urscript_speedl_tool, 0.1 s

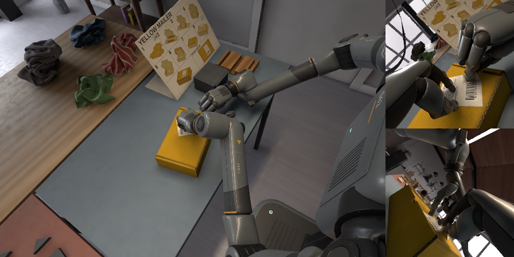R -32 696 513, -74 59 -32, -37 -76 -53, 0, tips 15 41 123, 24 47 124, 6 45 64, -13 42 57. L -71 705 464, -10 99 10, 63 14 -76, 6, tips 16 -30 123, 25 -62 125, 6 -44 75, -13 -40 67. Base. Camera 794, -8 83 55, 100 10 0

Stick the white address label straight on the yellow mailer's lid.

speedl(in_tool([0.000, 0.000, 0.000, 0.00, 0.00, 0.00]), a=5) # right
rq_move(254) # right
set_thumb([0.000, 0.000, 0.000]) # right
set_index([0.000, 0.000, 0.000]) # right
set_middle([0.000, 0.000, 0.000]) # right
set_ring([0.001, 0.011, -0.011]) # right
speedl(in_tool([0.000, 0.000, 0.000, 0.00, 0.00, 0.00]), a=5) # left
rq_move(239) # left
set_thumb([0.000, 0.000, 0.000]) # left
set_index([0.000, 0.000, 0.000]) # left
set_middle([0.000, 0.000, 0.000]) # left
set_ring([0.000, 0.000, 0.000]) # left
set_base([0.000, 0.000, 0.00])
